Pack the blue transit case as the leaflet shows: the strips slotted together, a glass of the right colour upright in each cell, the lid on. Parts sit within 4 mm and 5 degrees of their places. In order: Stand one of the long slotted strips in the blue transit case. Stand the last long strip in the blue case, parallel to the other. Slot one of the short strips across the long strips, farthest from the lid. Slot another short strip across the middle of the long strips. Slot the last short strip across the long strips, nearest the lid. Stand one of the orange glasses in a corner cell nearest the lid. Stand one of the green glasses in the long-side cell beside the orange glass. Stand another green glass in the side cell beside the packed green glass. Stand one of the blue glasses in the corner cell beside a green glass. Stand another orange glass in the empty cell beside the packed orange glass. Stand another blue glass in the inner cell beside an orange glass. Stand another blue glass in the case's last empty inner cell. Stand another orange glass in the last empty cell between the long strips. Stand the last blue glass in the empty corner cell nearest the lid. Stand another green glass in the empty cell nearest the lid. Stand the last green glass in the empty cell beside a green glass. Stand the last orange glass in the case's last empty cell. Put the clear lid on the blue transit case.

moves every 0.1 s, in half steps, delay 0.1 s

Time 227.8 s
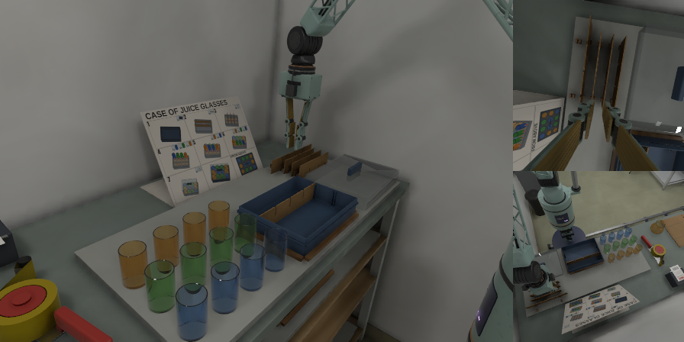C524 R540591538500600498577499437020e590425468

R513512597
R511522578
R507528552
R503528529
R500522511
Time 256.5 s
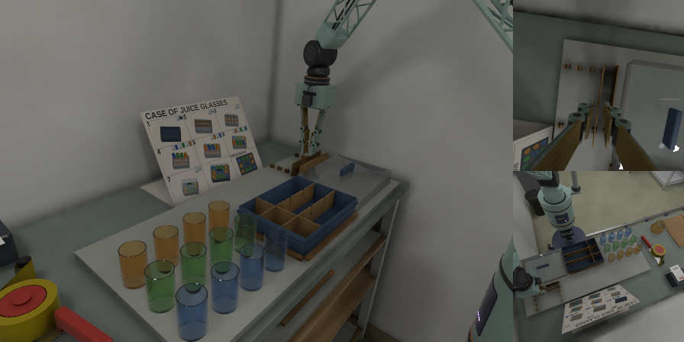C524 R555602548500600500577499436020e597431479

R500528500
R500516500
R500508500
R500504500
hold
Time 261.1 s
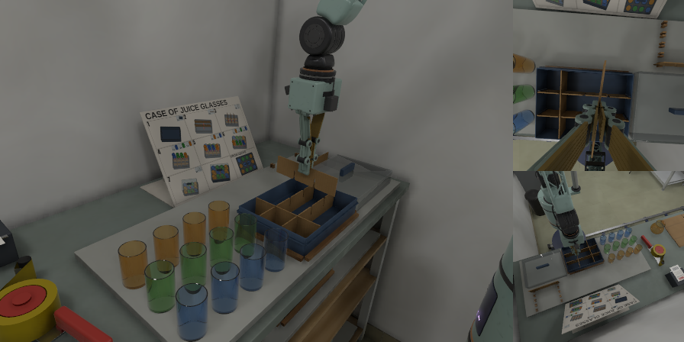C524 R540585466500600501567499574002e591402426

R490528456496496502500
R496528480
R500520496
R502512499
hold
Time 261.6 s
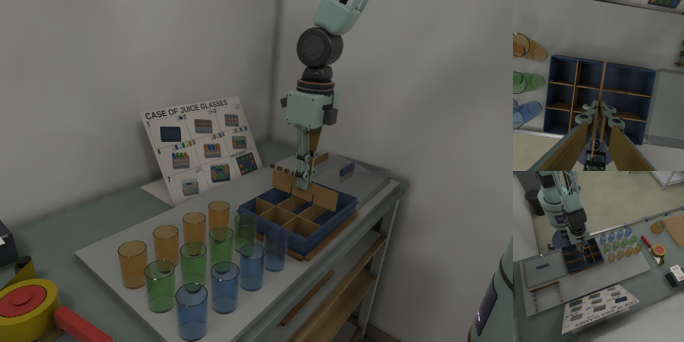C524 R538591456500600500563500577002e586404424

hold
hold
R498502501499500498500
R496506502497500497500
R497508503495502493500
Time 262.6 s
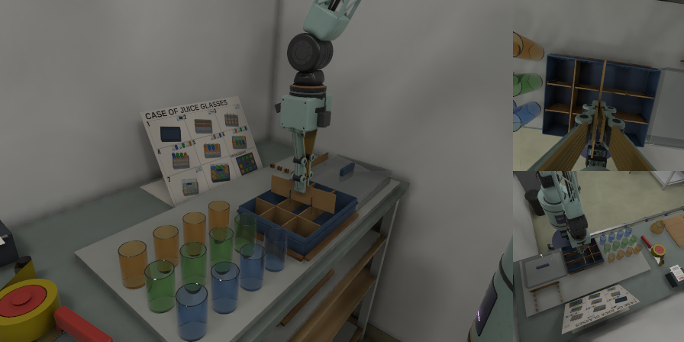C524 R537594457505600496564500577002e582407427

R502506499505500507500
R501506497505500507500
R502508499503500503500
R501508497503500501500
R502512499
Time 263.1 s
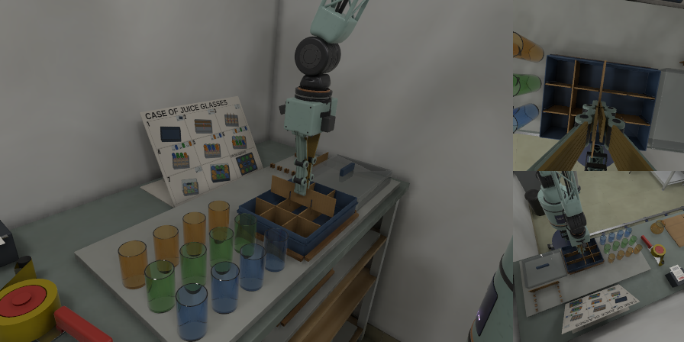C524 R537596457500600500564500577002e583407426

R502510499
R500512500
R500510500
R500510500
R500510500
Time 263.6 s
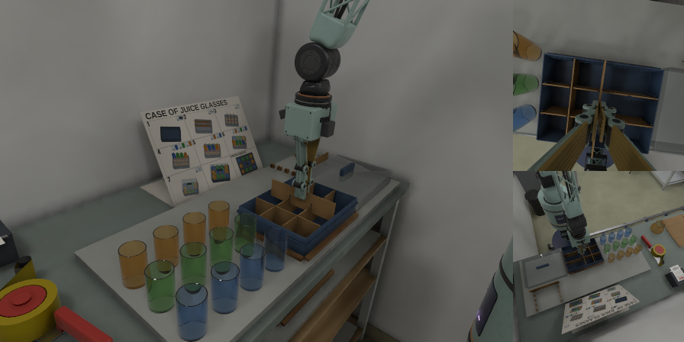C524 R537599456500600500564500577002e581408427

R500510500
R500510500
R500512500
R500512500
R500510500
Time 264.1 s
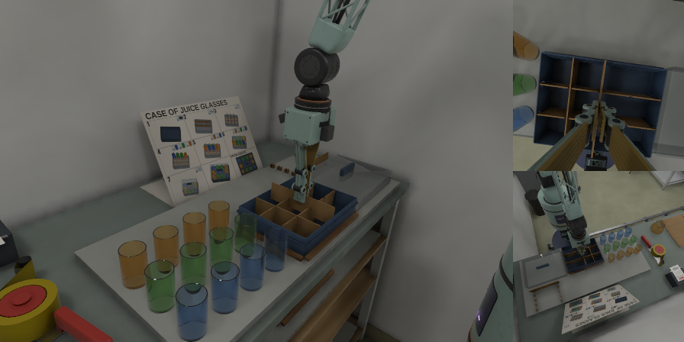C524 R537602456500600500564500577002e579410429

R500510500
R500510500
R500510500
R500510500
R500510500
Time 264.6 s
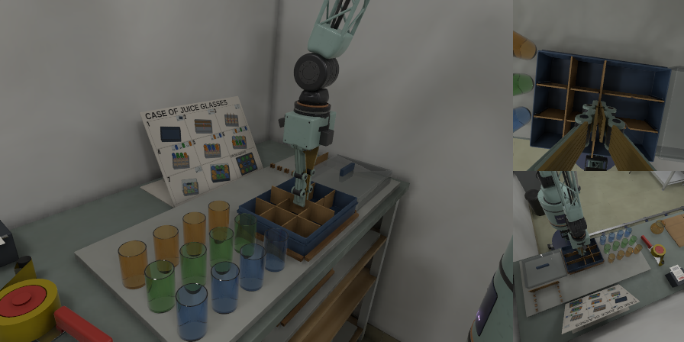C524 R537604456500600500564500577002e577411430

R500512500
R500510500
R500510500
R500510500
R500508500
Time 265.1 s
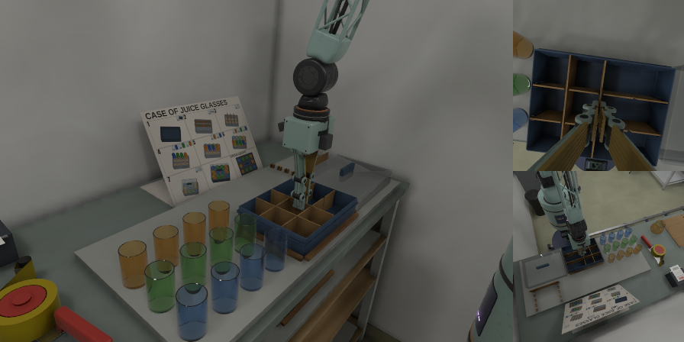C524 R537607456500600500564500577002e575413431

hold
hold
R500500500
hold
hold
hold
hold
R500500500500500500514
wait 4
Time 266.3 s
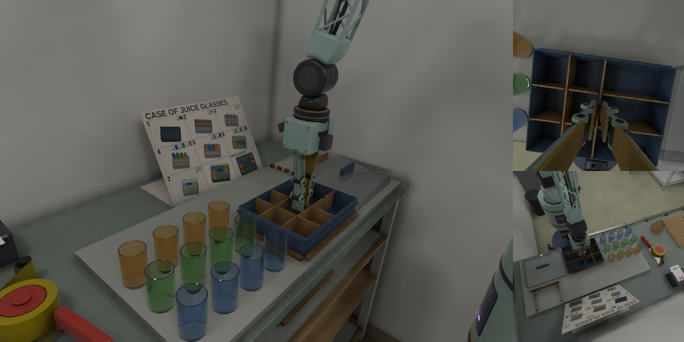C524 R537607456500600500564500577018e575413432

hold
R500498500
R500492500
R500480500
R501458502
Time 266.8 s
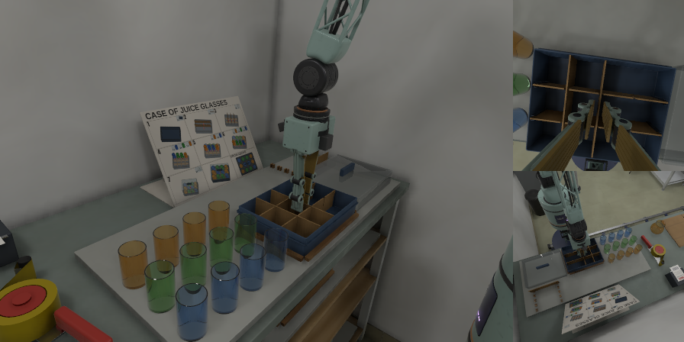C524 R537607456500600500564500577020e575413431

R502440510500502500500
R509434531500512500500
R515444552497524499500
R518468564497532499500
R518488568500536500500
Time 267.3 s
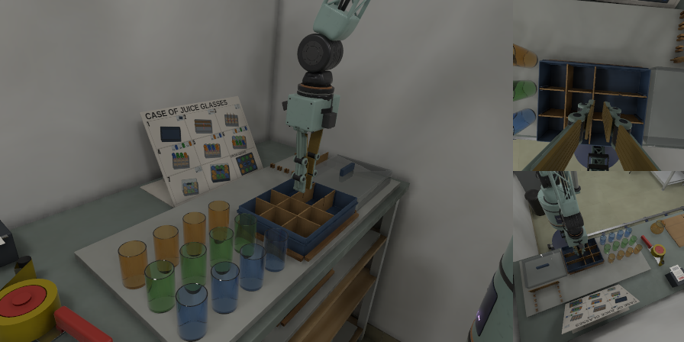C524 R539593462500600500570500571020e586405428

R518500568502538499500
R521502569502538499500
R519502570501538497500
R520502568501538497500
R520500568502538499500
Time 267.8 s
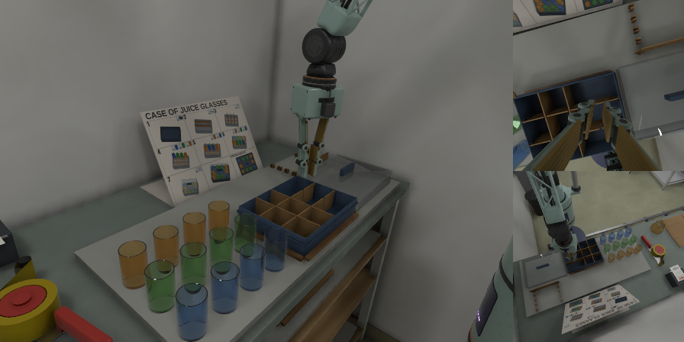C524 R544591480500600499590501544020e591407438

R520500568504538500500
R520500568504538498500
R517502567502538499500
R518502568502538499500
R520500568504538498500
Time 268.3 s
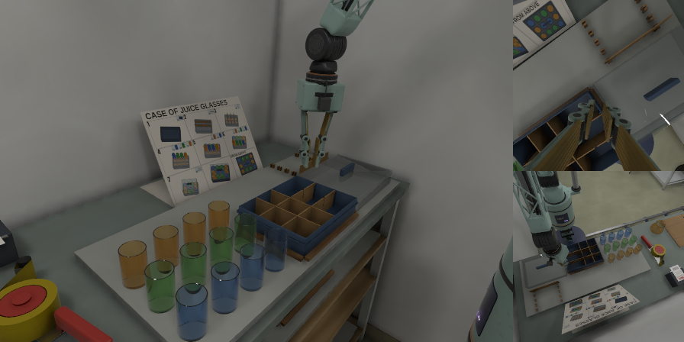C524 R549591498500600499599501510020e594410448

R520498568504538498500
R518500568504536498500
R518502568502536499500
R517500567503538501500
R520500568503538501500
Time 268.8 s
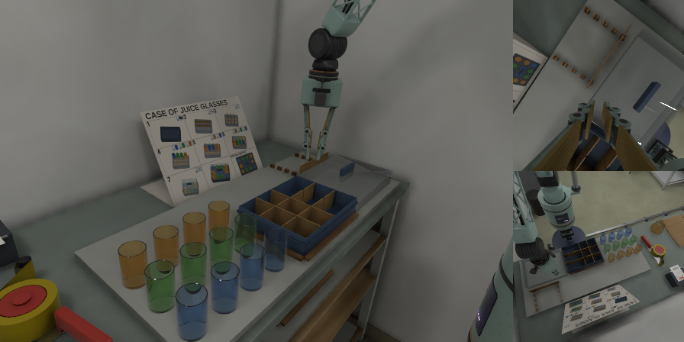C524 R554591516500600499597500476020e598414458

R520502568502536499500
R519502570504536498500
R518502568504536498500
R520510568504530498500
R517522562502522499500
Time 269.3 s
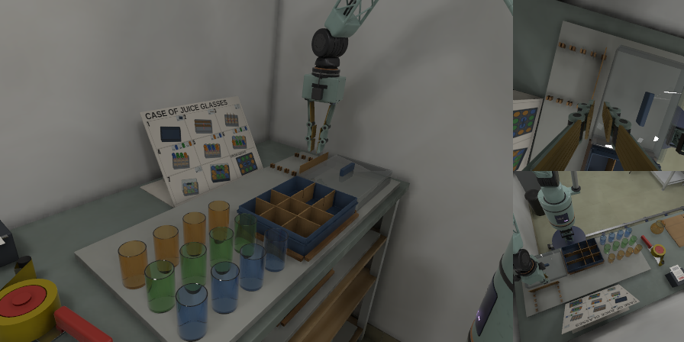C524 R559591534500600499583500445020e601419467

R512526543
R505526522
R500520506504500500500
R501510502
hold
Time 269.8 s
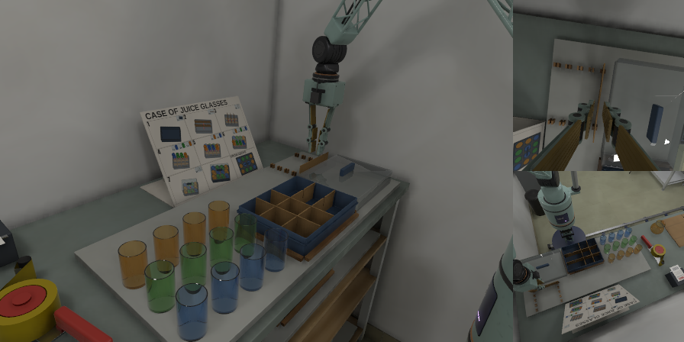C524 R561597543500600499577499436020e601426475

hold
hold
R499508498
R499520498
R502534499
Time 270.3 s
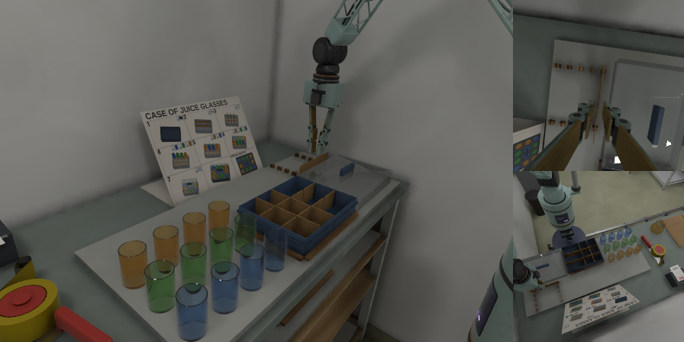C524 R561598543500600500577500436020e601426475

R502540499
R500538500
R498528501
R500518500
R500508500
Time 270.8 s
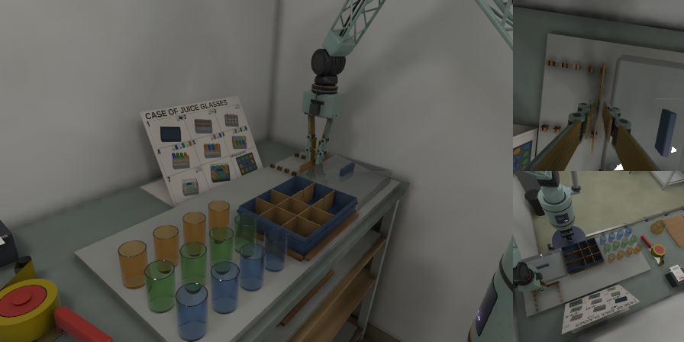C524 R561607543500600500577500436020e598431479

R500502500
hold
hold
R500500500500500500480
hold
hold
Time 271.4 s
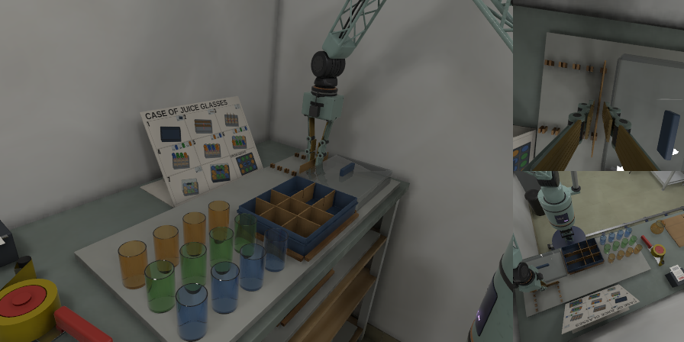C524 R561608543500600500577500436020e598431480

hold
hold
hold
R500496500
R500490500
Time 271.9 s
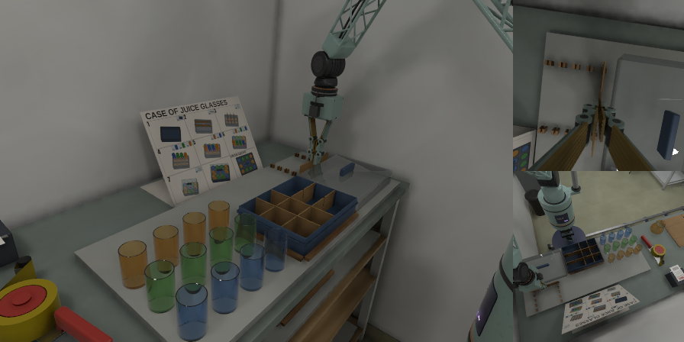C524 R561608543500600500577500436002e598431480

R500474500
R500454500
R501430497
R499412492
R496414476497494499500
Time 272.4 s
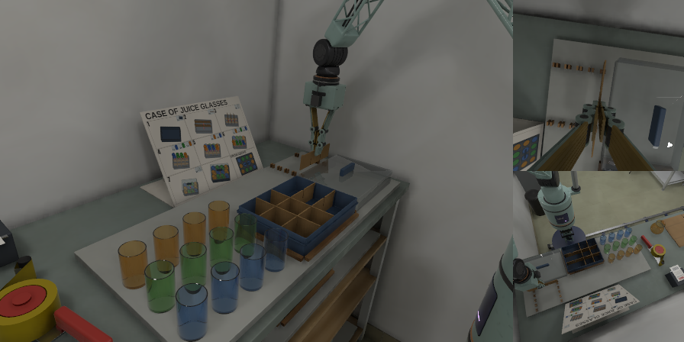C524 R561597543500600501577501436002e601426475

R492436451497486499500
R489466437499476498500
R489486437499466498500
R490498446497462499500
R491502447496460500500
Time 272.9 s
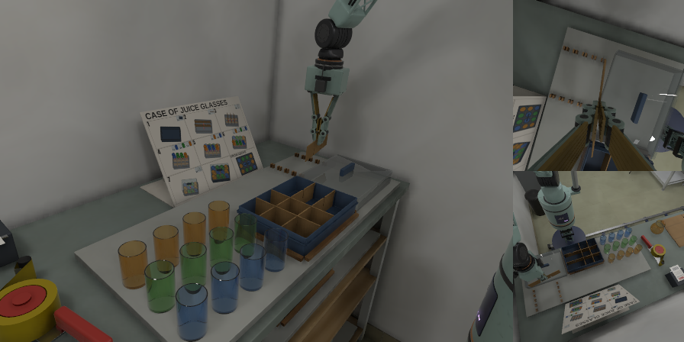C524 R559585530500600502588501453002e603414462

R491500447496462500500
R491500447498462501500
R491502447498462501500
R493500447498460501500
R491498447497462499500
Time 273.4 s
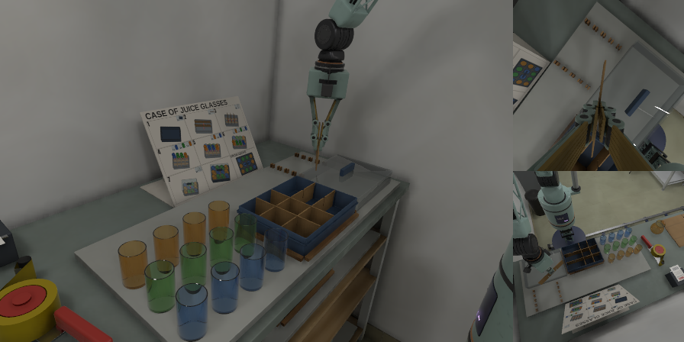C524 R557585516499600501599501487002e602410454

R491500447497462499500
R492500449497462499500
R491500447498462501500
R491498447498460501500
R493500447498460501500
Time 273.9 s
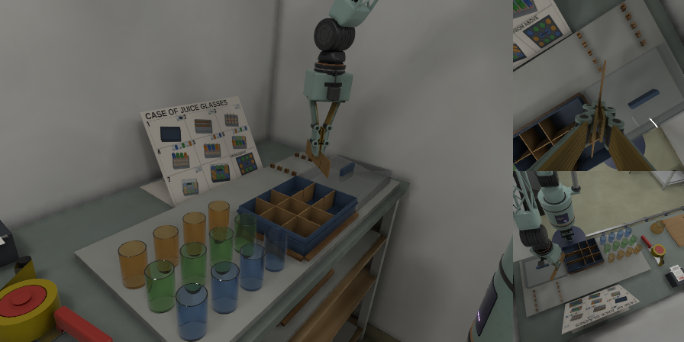C524 R554585502500600501597500523002e601407447

R491502447497462499500
R491500447497462499500
R491498447497462499500
R492500449498462501500
R491502447498462501500
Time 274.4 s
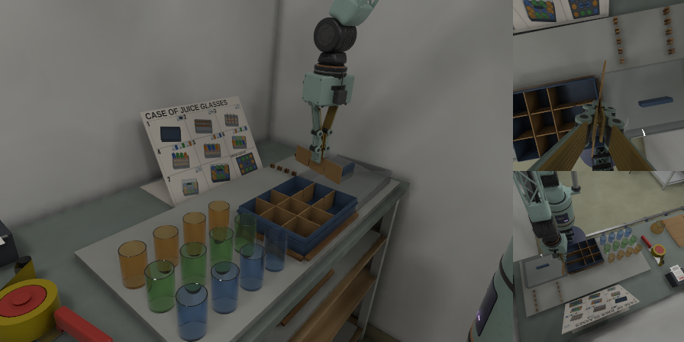C524 R552585488500600501583499556002e599404439

R492502445498462501500
R490504439498468501500
R489512433497478499500
R489522442497488499500
R493530464
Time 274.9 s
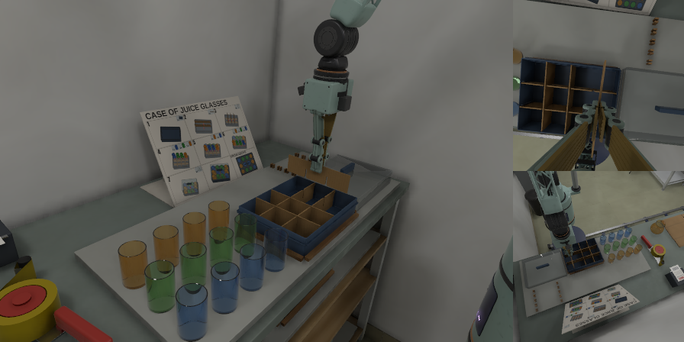C524 R550587473500600501565499576002e597402432

R498526486
R500518496496500502500
hold
hold
hold
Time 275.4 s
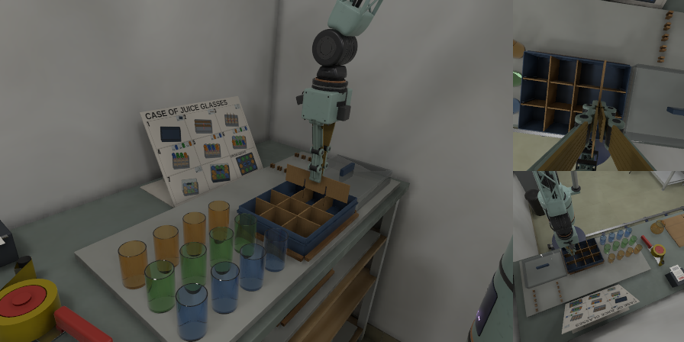C524 R549591469500600500564500577002e593404432

hold
R500502500
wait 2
R501502502
R499506503498500496500
R497510503496500495500
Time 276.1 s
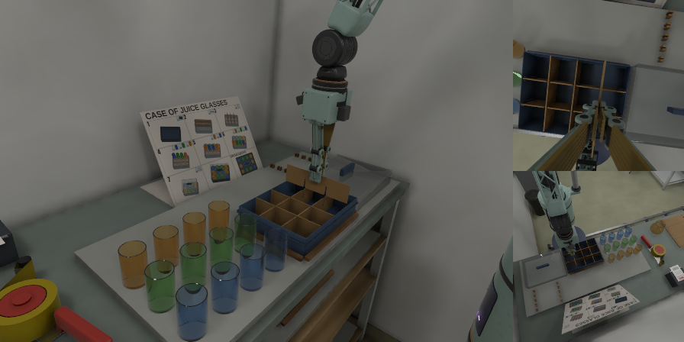C524 R549592469500600500564500577002e592404432

R495510504495500493500
R495508504496500495500
R495506504
R496506502
R500504500503500503500
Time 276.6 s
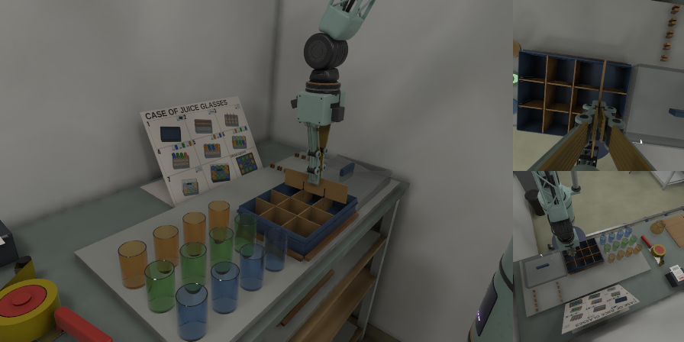C524 R548594470504600496564500577002e589407435

R502506499504500505500
R502508499505500507500
R502508499
R502508499503500501500
R502510499
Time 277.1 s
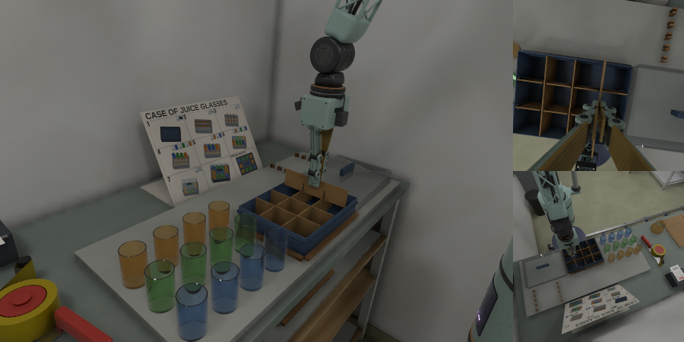C524 R548596470500600500564500577002e590406435

R501512497
R500512500
R500510500
R500508500
R500510500
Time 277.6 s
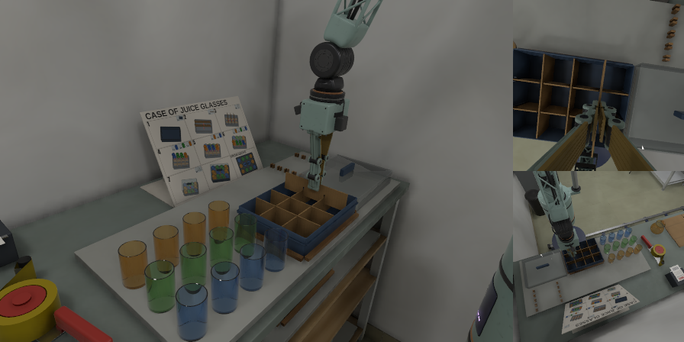C524 R549599470501600500564499577002e588408436

R500512500
R500510500
R500510500
R500510500
R500512500
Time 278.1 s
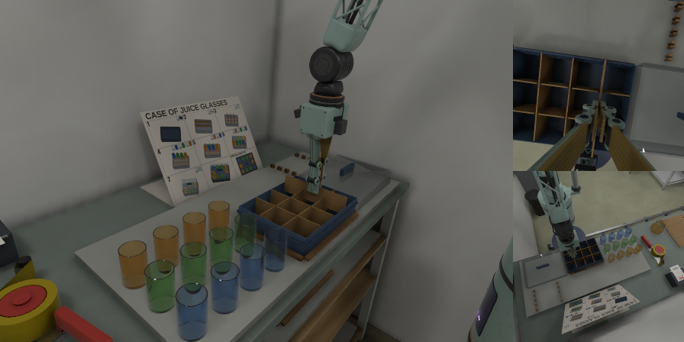C524 R549601470500600501564499577002e586409438

R500510500
R500510500
R500510500
R500510500
R500510500
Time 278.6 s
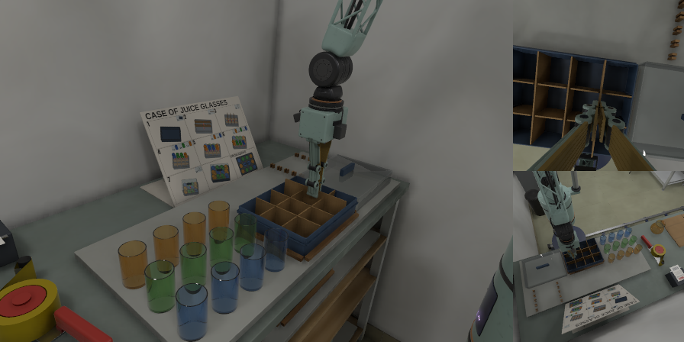C524 R549604470500600501564499577002e584411439

R500510500
R500512500
R500512500
R500510500
R500508500
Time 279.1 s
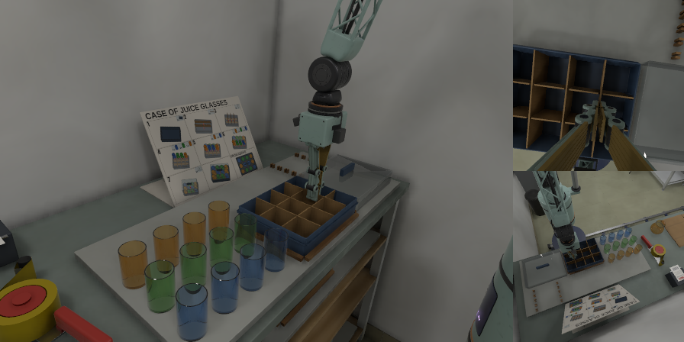C524 R549607470500600500564499577002e582413441

R500500500
hold
hold
hold
hold
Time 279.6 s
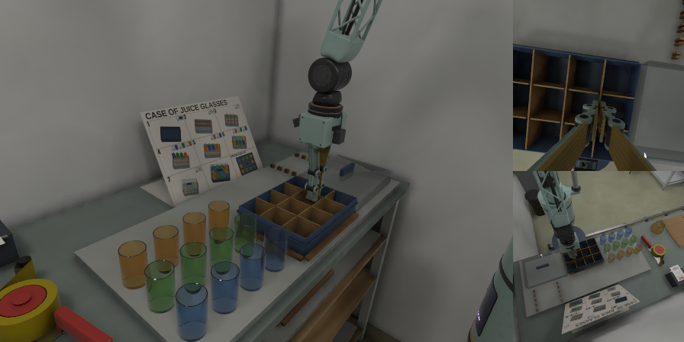C524 R549607470500600501564499577002e582413441

hold
R500500500500500500540
R500500500500500500540
R500500500500500500540
R500500500500500500540
R500500500500500500540
R500500500500500500537
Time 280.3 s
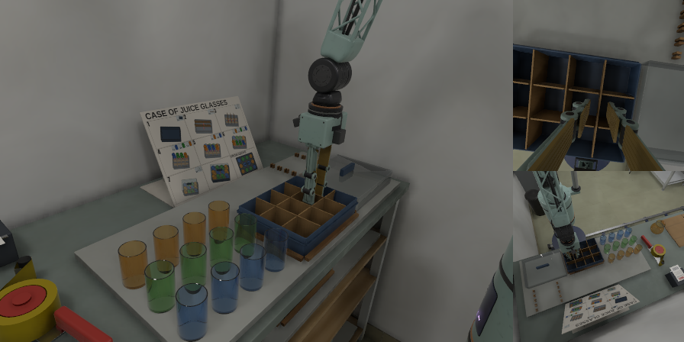C524 R549607470500600501564499577046e582413441

hold
hold
R500498500
R500490500
R500476500
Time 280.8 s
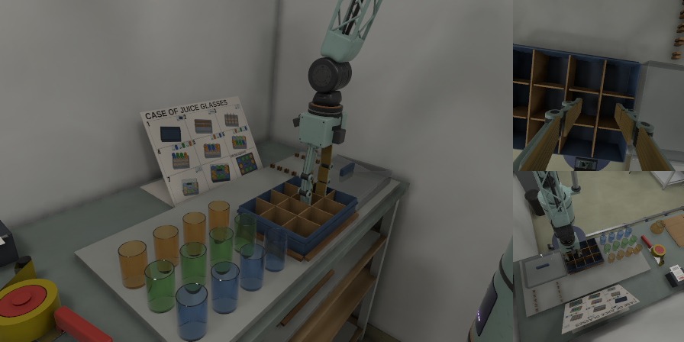C524 R549607470500600501564499577076e582413441

R499454498
R494438496498498501500
R475426487498490501500
R451428475500480500500
R425454460499470498500
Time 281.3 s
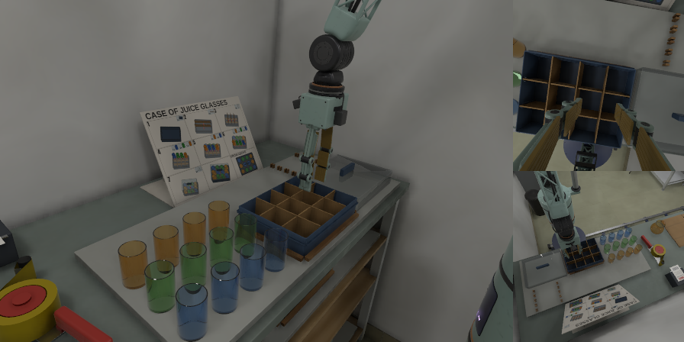C524 R545592468499600500560500580076e590406433

R410482451499466498500
R403502450497464499500
R401502446498464501500
R400500449499464503500
R399502447499464503500
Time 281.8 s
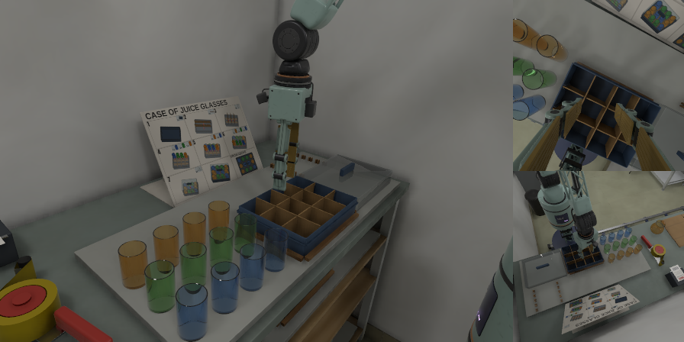C524 R522588456501600501533499595076e581406422

R401502446497466503500
R401502446497466503500
R404504447497464503500
R405502451497466503500
R416504455497474503500
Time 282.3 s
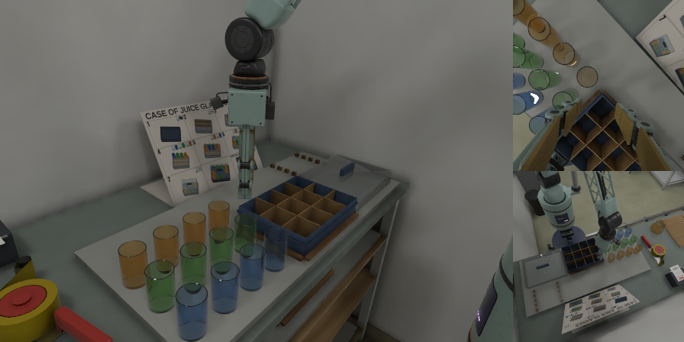C524 R497588442502600501501499600076e567412414

R432508463498484505500
R452512474498492505500
R470514485
R486512493
R497508497
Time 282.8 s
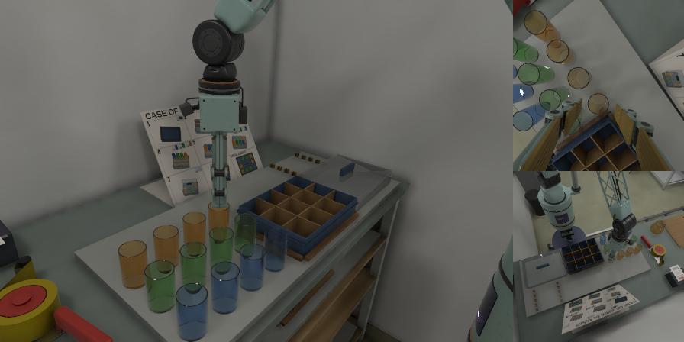C524 R483590435501600500490500600076e558418410

hold
hold
R500502500
hold
hold
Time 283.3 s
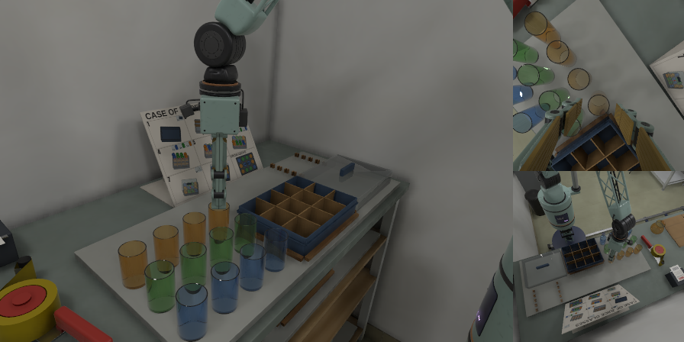C524 R483591435500600500490500600076e557419410

hold
R500506500
R500516500
R500530500
R500538500
R500534500
